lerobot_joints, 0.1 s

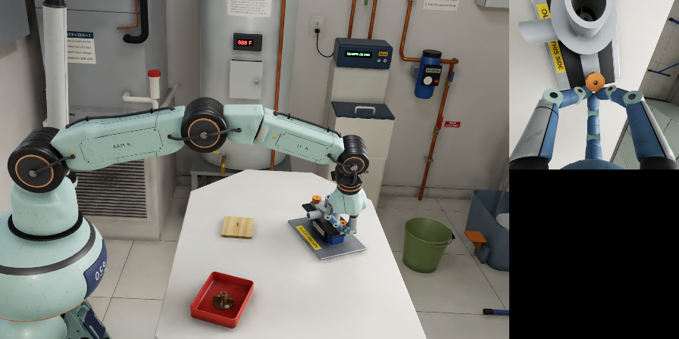R joints -5 63 38 14 66 14, 713 119 88, 10 24 -97, 97 -24 4, 1, tips 0 -12 144, 7 6 142, -4 1 140. Torso joints 302. Base. Camera 474 -980 807, -1 89 -45, 100 4 5
{"j1.pos": -5.0, "j2.pos": 63.4, "j3.pos": 37.9, "j4.pos": 13.6, "j5.pos": 66.2, "j6.pos": 13.8, "grip.pos": 1, "thumb_x.pos": 0.0, "thumb_y.pos": -11.7, "thumb_z.pos": 144.0, "index_x.pos": 7.0, "index_y.pos": 6.4, "index_z.pos": 142.2, "middle_x.pos": -3.9, "middle_y.pos": 0.6, "middle_z.pos": 140.3, "t1.pos": 302.2, "forward.pos": 0.0, "left.pos": 0.0, "turn_left.pos": 0.0}

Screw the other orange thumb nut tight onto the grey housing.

{"j1.pos": -5.3, "j2.pos": 62.9, "j3.pos": 38.7, "j4.pos": 14.0, "j5.pos": 65.4, "j6.pos": 39.2, "grip.pos": 0, "thumb_x.pos": 0.0, "thumb_y.pos": -6.6, "thumb_z.pos": 140.9, "index_x.pos": 3.2, "index_y.pos": 1.7, "index_z.pos": 138.9, "middle_x.pos": -1.0, "middle_y.pos": 0.7, "middle_z.pos": 139.8, "t1.pos": 302.5, "forward.pos": 0.0, "left.pos": 0.0, "turn_left.pos": 0.0}
